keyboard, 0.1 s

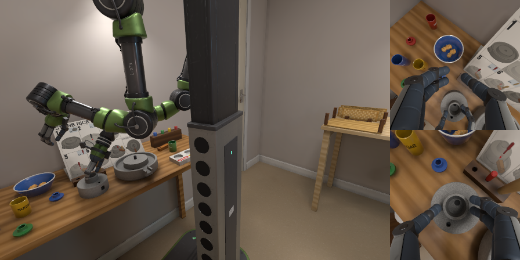R -487 420 744, -50 86 1, -3 -3 100, 52, tips 0 -34 145, 12 35 146, -12 35 146. L -620 260 760, -49 86 12, 24 0 97, 21, tips 0 19 146, 12 -18 146, -12 -18 146. Base. Camera 511, -2 31 95, 100 6 0

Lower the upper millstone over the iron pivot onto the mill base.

R> f3 z11
